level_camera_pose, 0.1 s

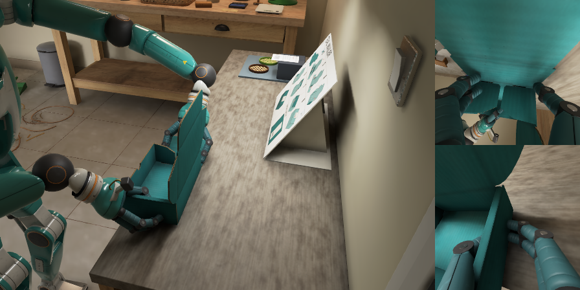R -130 562 529, 73 66 16, 0 24 -97, 4, tips 0 -15 145, 12 6 146, -12 6 143. L -80 562 769, -21 76 -62, 97 9 -22, 88, tips 0 53 145, 12 -53 147, -12 -52 147. Base. Camera 1383, 1 57 82, 100 -2 0
R468641382573566516500524403004t500500500i500500500m500500500 L480641442479576438597509478088t500500500i500500500m500500500 B500500500

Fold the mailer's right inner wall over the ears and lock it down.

R469646381580558518505523403000t500526487i500482491m500483494 L480645442480576439597507477073t500498501i500507501
